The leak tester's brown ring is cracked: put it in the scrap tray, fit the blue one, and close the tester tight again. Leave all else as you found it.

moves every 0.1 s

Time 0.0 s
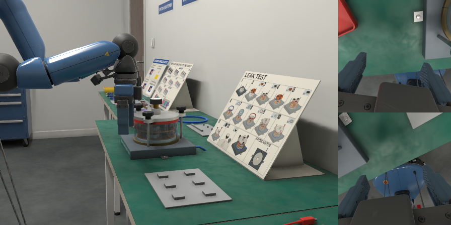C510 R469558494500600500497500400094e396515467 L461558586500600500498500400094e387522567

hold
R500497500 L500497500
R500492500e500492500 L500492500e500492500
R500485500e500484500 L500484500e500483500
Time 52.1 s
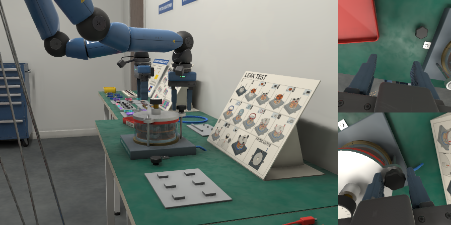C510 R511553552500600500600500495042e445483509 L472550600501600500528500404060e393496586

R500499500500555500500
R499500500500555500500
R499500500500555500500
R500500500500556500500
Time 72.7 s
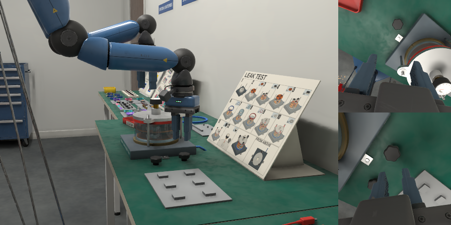C510 R509566506501600500587499451027e433494488 L479537576501600501569500427060e400494581

R491471477500539501500 L515498449499480500500
R491473477500538501500 L514500452499482500500
R492475479500535500500 L513501455499483500500
R493479483499529500500 L511501460499484500500
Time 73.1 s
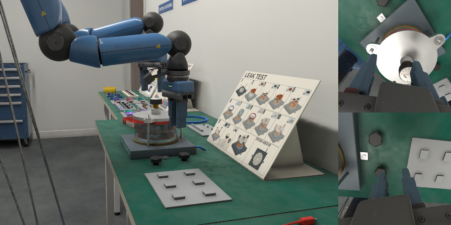C510 R506554496501600500549500413027e427496484 L485537556500600500586500449060e407490573

R494484486499523501500 L509502466500487500500
R497488490500516501500 L507503476500491499500
R498492494500510500500 L504503486499495499500
R498496497500506500500 L502503494499498500500
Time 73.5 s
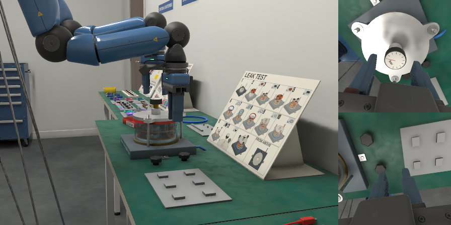C510 R504550492501600500529500404027e425497482 L488539546500600500591500459060e411487568

L501501498500499500500
R500499500
hold
hold
hold
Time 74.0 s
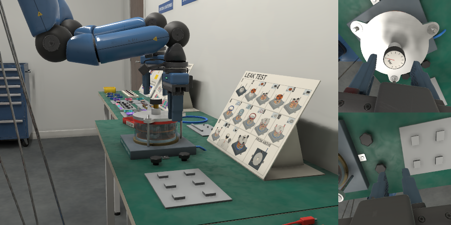C510 R504550492500600500528500404027e425497482 L488539546500600500592500460060e412487568

L500510501500500500495
L499520501
L499521500
L500515500
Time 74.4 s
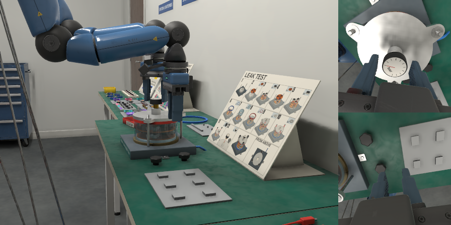C510 R504550492500600500528500404027e425497482 L488545546500600500592500460055e411487568

L501508500
L500503500499500500460
L500500500499500500460
L500500500500500500460
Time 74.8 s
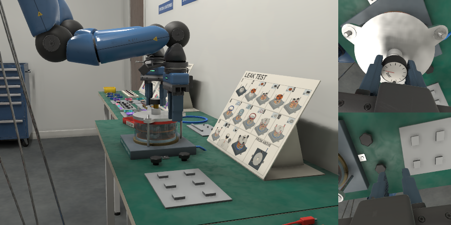C510 R504550492500600500528500404027e425497482 L488548546500600500592500460040e411487568

L500500500500500500490
L500500500500500500490
L500500500500500500490
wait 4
L500495500
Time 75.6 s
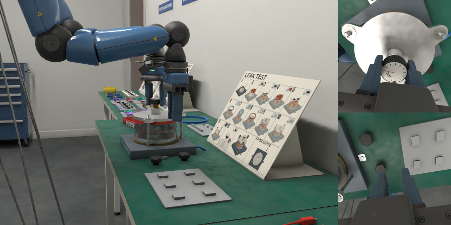C510 R504550492500600500528500404027e425497482 L488548546500600500592500460040e411487568

L500488500
L500478500
L499473500
L499474500
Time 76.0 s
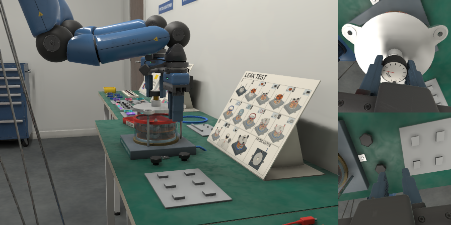C510 R504550492500600500528500404027e425497482 L488539546500600500592500460040e411487568

L499480499
L500488499
L501494500
hold
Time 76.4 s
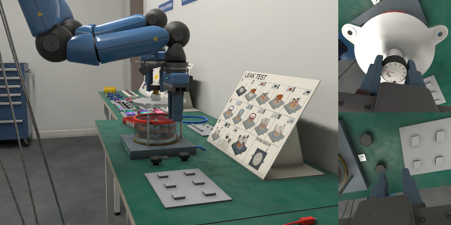C510 R504550492500600500528500404027e425497482 L488536546500600500592500460040e412487568

hold
hold
hold
hold
hold
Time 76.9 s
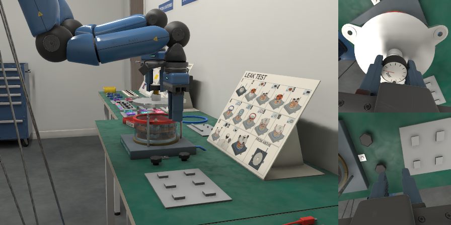C510 R504550492500600500528500404027e425497482 L488536546500600500592500460040e412486568

L498497499
hold
hold
hold
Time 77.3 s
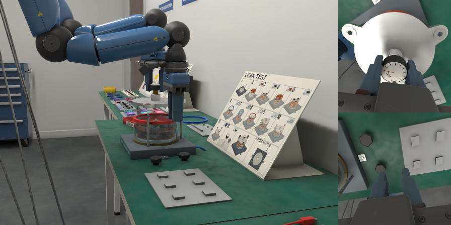C510 R504550492500600500528500404027e425497482 L488536546500600500592500460040e412487568

L494497506
L488497514
L482498523500501500500
L476498530500503500500
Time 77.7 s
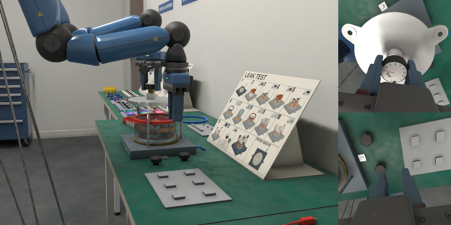C510 R504550492500600500528500404027e425497482 L482535553500600500591500459040e407490571

L471498536500503500500
L469498538500502500500
L469498539501502500500
L469498539501503500500
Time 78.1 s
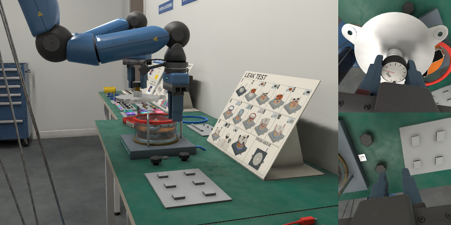C510 R504550492500600500528500404027e425497482 L469535570501600500589499455040e393496578

L469499539500503500500
L470501537500503501500
L474508533501503501500
L478517529501503500500
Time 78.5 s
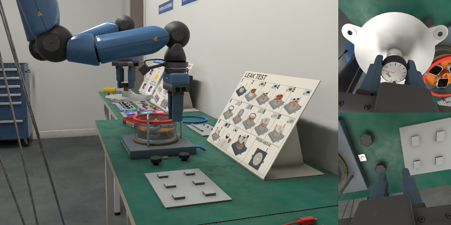C510 R504550492500600500528500404027e425497482 L457539586500600500587500451040e381499582

L484525520500503500500
L490530512500502500500
L495531505500502500500
L498529501
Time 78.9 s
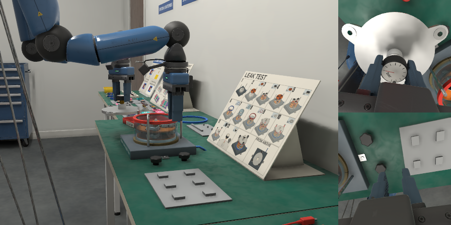C510 R504550492500600500528500404027e425497482 L453553591500600500585499448040e374500582

L500527499500502500500
L500527499
L500527500500502500500
L499526500
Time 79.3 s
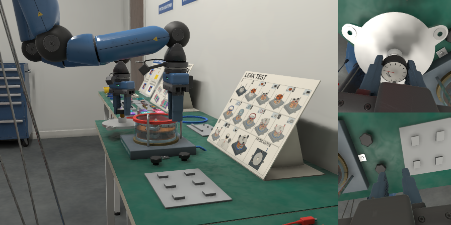C510 R504550492500600500528500404027e425497482 L453566591500600500584500446040e373500582

L499523500500501500500
L499519499
L500513499
L500508500
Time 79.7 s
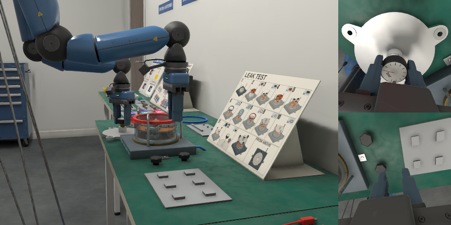C510 R504550492500600500528500404027e425497482 L453575591500600500584500445040e375500582

L500503500
L500501500500500500514
hold
hold
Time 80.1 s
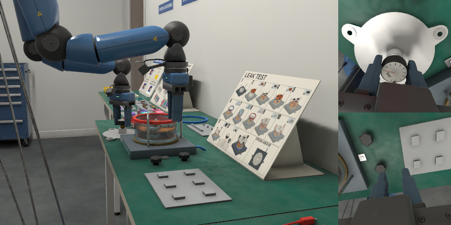C510 R504549492500600500528500404027e425497482 L453576591500600500584500445050e375500582

hold
hold
hold
L499500500
hold
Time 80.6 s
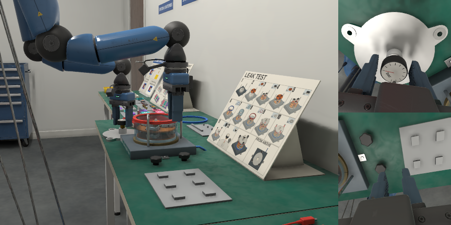C510 R504550492500600500528500404027e425497482 L453576591500600500584500445054e375500582

hold
hold
R498500509 L500488500
R495500518500500499500 L500475500500500500472
R492500526500500497500 L500464500501503499500
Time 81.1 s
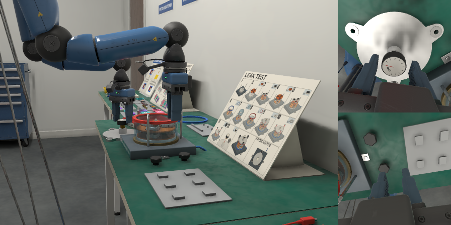C510 R503550496501600500528500404027e424497483 L453570591500600500584500445054e374500582

R490501533500500497500 L501457498501508499500
R489500537500500497500 L511453489502516499500
R489501540500500496500 L524455479503524498500
R489502540500500496500 L535469469503526498500
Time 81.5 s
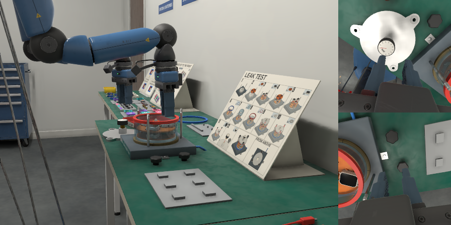C510 R498550512507600499528498404027e420498486 L458551586504600503569499427026e377500582

R490503538500500497500 L542485462503524498500
R492506532500500498500 L544495460503521498500
R494510524500500498500 L541501463503519499500
R496514515 L532511471502517499500
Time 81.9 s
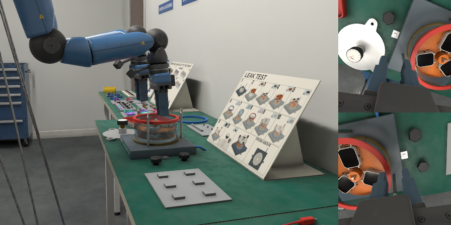C510 R495553526511599499528496404027e418498489 L477548570507600506541502409026e394496577

R497516507 L523520479502514498500
R498516503 L511525489501508499500
R499514501 L503526497
R500511500 L500522501
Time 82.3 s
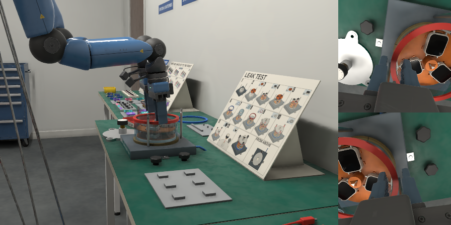C510 R494560528511599499528496404027e418498490 L483558564508599507528504404026e400494575

R500508500 L500516501
R500504500 L500509501
R500501500500500500473 L500503501500500499474
L500500500
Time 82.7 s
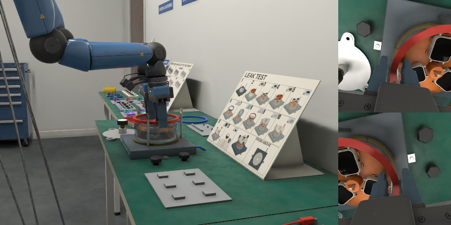C510 R494562528511599499528496404027e418498490 L483562564509599506528504404026e400494575

L499500500500499500500
hold
R500500500500499500500 L500500500
hold
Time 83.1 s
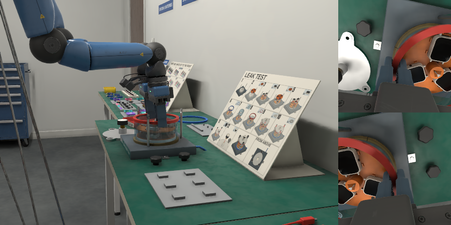C510 R494562528511599499529496404011e418498490 L483562564509599506529503404011e400494575

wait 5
L501500501
R499501499
hold
hold
R500494499 L500494501
